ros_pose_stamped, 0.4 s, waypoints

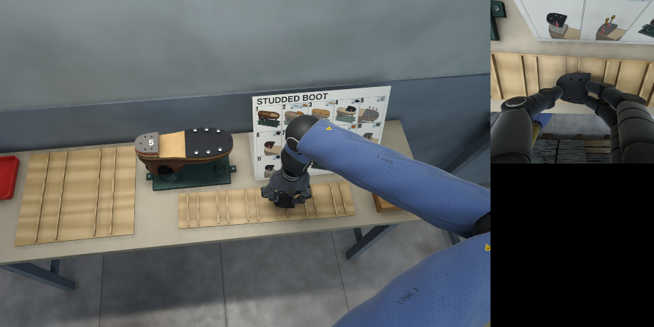R 603 -510 849, 0 0 -100, -4 -100 0, 39, tips 0 -29 176, 15 33 178, -15 33 178. Base. Camera 197 -319 1898, 45 -7 -89, -12 -99 2
pose: {position: {x: 0.6030, y: -0.5103, z: 0.8489}, orientation: {x: 1.000, y: -0.018, z: 0.002, w: 0.001}}
gripper: {position: 0.0393}
thumb: {thumb_x: 0.0000, thumb_y: -0.0287, thumb_z: 0.1764}
index: {index_x: 0.0152, index_y: 0.0332, index_z: 0.1776}
middle: {middle_x: -0.0152, middle_y: 0.0330, middle_z: 0.1776}
base: {forward: 0.0000, left: 0.0000, turn_left: 0.000}

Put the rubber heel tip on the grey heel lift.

pose: {position: {x: 0.6082, y: -0.3757, z: 0.9324}, orientation: {x: 1.000, y: -0.013, z: 0.003, w: -0.003}}
gripper: {position: 0.0253}
thumb: {thumb_x: 0.0000, thumb_y: -0.0215, thumb_z: 0.1745}
index: {index_x: 0.0152, index_y: 0.0281, index_z: 0.1764}
middle: {middle_x: -0.0152, middle_y: 0.0285, middle_z: 0.1766}
